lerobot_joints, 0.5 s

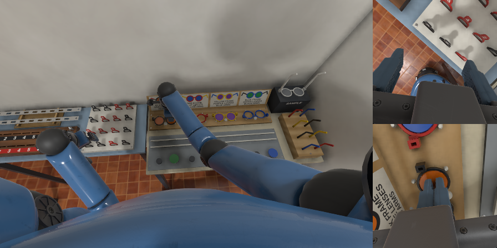R joints -30 30 66 0 -96 119, 544 48 31, 0 0 -100, -100 -1 0, 5. L joints 33 -8 137 0 -106 -1, 371 399 154, 32 20 -93, 53 -85 0, 94. Torso joints 699. Base. Camera 98 -3 800, 47 -3 -88, -6 -100 0
{"right_j1.pos": -29.7, "right_j2.pos": 29.9, "right_j3.pos": 65.8, "right_j4.pos": -0.1, "right_j5.pos": -95.7, "right_j6.pos": 119.4, "right_grip.pos": 6, "left_j1.pos": 32.5, "left_j2.pos": -8.0, "left_j3.pos": 136.5, "left_j4.pos": 0.2, "left_j5.pos": -106.3, "left_j6.pos": -0.5, "left_grip.pos": 100, "t1.pos": 698.9, "forward.pos": 0.0, "left.pos": 0.0, "turn_left.pos": 0.0}

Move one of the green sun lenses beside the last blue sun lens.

{"right_j1.pos": -35.1, "right_j2.pos": 16.5, "right_j3.pos": 89.9, "right_j4.pos": 0.0, "right_j5.pos": -106.6, "right_j6.pos": 124.7, "right_grip.pos": 60, "left_j1.pos": 32.5, "left_j2.pos": -7.9, "left_j3.pos": 136.3, "left_j4.pos": 0.2, "left_j5.pos": -106.2, "left_j6.pos": -0.5, "left_grip.pos": 100, "t1.pos": 699.7, "forward.pos": -0.1, "left.pos": 0.0, "turn_left.pos": 0.0}
